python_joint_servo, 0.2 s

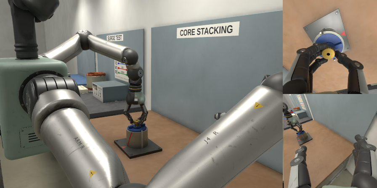R joints -2 70 38 96 -74 34 147, 527 -445 300, 61 72 -33, 75 -66 -4, 126, tips 0 -75 145, 23 74 147, 0 74 147, -23 74 147. L joints 121 26 -118 106 -69 22 133, 517 127 138, 1 0 -100, -83 55 -1, 30, tips 0 21 144, 23 -14 144, 0 -27 147, -23 -12 143. Torso joints 714. Base. Camera -36 -800 499, 52 83 -21, 85 -53 -1
right.servo_j([-0.032, 1.226, 0.661, 1.679, -1.298, 0.585, 2.561])
right.gripper.move(0.126)
right.move_thumb(0.000, -0.075, 0.145)
right.move_index(0.023, 0.074, 0.147)
right.move_middle(0.000, 0.074, 0.147)
right.move_ring(-0.023, 0.074, 0.147)
left.servo_j([2.109, 0.454, -2.060, 1.843, -1.212, 0.388, 2.327])
left.gripper.move(0.030)
left.move_thumb(0.000, 0.021, 0.144)
left.move_index(0.023, -0.014, 0.144)
left.move_middle(0.000, -0.027, 0.147)
left.move_ring(-0.023, -0.012, 0.143)
torso.move(0.714)
base.move(0.000, 0.000, 0.000)

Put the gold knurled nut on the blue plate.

right.servo_j([-0.033, 1.225, 0.663, 1.680, -1.299, 0.584, 2.560])
left.servo_j([2.148, 0.432, -2.122, 1.852, -1.155, 0.406, 1.884])
left.gripper.move(0.015)
left.move_thumb(0.000, 0.007, 0.139)
left.move_index(0.023, -0.012, 0.143)
left.move_middle(0.000, -0.006, 0.140)
left.move_ring(-0.023, -0.011, 0.143)
